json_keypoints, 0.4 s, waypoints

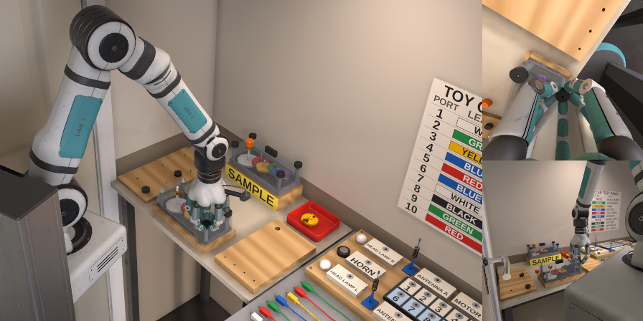R 401 -185 893, 0 0 -100, -71 70 0, 22, tips 0 -18 147, 17 -6 147, 11 15 147, -12 16 147, -18 -6 147. Base. Camera -640 -737 1928, 75 34 -58, 45 -89 7
{"arm": {"points": [401.0, -184.7, 1013.1, 415.5, -199.3, 893.0, 385.7, -170.1, 893.1], "thumb": [0.0, -18.1, 147.0], "index": [17.4, -6.1, 147.3], "middle": [11.0, 14.8, 147.0], "ring": [-11.6, 16.4, 146.6], "little": [-18.4, -5.8, 146.8]}, "base": [0.0, 0.0, 0.000]}

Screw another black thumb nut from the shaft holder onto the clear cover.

{"arm": {"points": [401.3, -184.4, 1011.7, 402.6, -196.0, 891.6, 399.0, -172.4, 891.7], "thumb": [0.0, -7.7, 141.0], "index": [2.2, -0.8, 138.1], "middle": [1.9, 2.7, 138.3], "ring": [-3.3, 4.9, 139.0], "little": [-4.7, -1.7, 138.3]}, "base": [0.4, -0.1, 0.000]}
